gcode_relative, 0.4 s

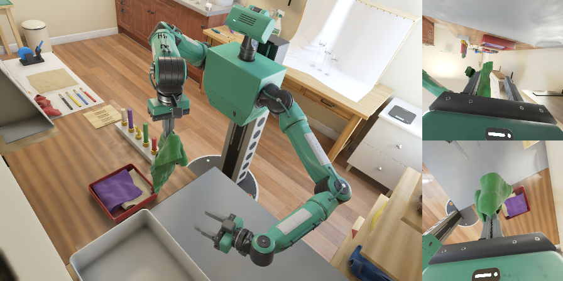R 612 169 1189, 0 0 -100, 97 -25 0, 2. L 617 379 955, 24 -95 -21, 97 24 0, 55. Base. Camera 991 646 1727, -58 -46 -67, -71 69 14

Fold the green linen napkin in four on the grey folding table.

T1 G91 G1 X0.2 Y1.7 Z-28.4 A0.0 B0.0 C0.0 S0.4
